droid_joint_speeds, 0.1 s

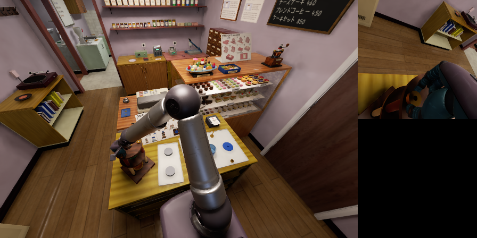R joints -10 38 31 104 -31 8 5, 469 346 328, 0 0 -100, 58 81 0, 11, tips 16 29 124, 15 66 125, 7 45 62, -10 43 56, -22 41 51. Torso joints 908. Base. Camera 21 131 978, 68 -22 -70, -30 -95 0

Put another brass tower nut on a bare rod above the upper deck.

[-0.40, -0.12, -0.45, 0.04, 0.09, -0.12, 0.34, 1.00, 0.000, 0.000, 0.000, 0.000, 0.000, 0.000, 0.000, 0.000, 0.000, 0.000, 0.000, 0.000, 0.000, 0.000, 0.000, 0.000, 0.000, 0.000, 0.00]
